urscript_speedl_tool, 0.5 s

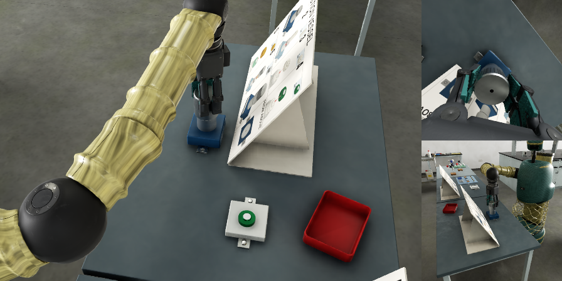R -12 681 790, -1 100 0, -28 0 96, 56. Base. Camera 794, 0 72 70, 100 0 0

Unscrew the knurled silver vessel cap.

speedl(in_tool([0.003, 0.003, 0.004, -0.02, 0.01, 0.00]), a=5)
rq_move(101)
set_base([0.000, 0.000, 0.000])
